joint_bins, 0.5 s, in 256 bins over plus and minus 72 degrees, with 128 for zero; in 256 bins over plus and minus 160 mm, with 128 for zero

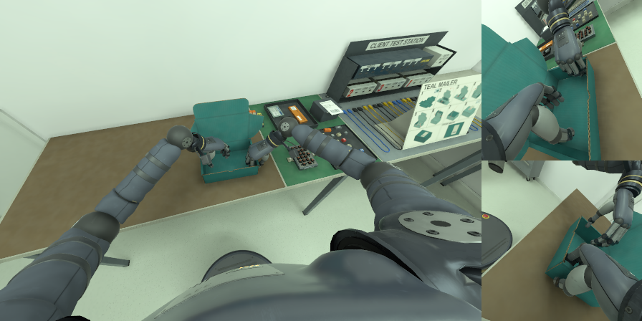R joints 38 45 -49 88 92 -70 -67, 489 -187 832, 0 5 -100, -1 100 5, 8, tips 15 34 124, 22 57 126, 4 58 125, -13 55 121, -28 54 110. L joints 44 16 -52 92 51 -70 -10, 526 -32 885, 0 0 -100, -45 89 0, 57, tips 15 -11 124, 21 -84 125, 4 -82 125, -13 -83 122, -27 -82 111. Torso joints 725. Base. Head -15 54. Camera 120 -19 1427, 57 -15 -81, -26 -97 0

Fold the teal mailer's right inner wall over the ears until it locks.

128 128 128 128 128 128 128 114 128 112 128 128 146 127 128 144 128 128 144 128 128 145 128 125 125 126 113 130 139 114 106 128 121 127 128 134 128 128 131 128 128 130 128 128 129 128 128 128 128 128 128 128
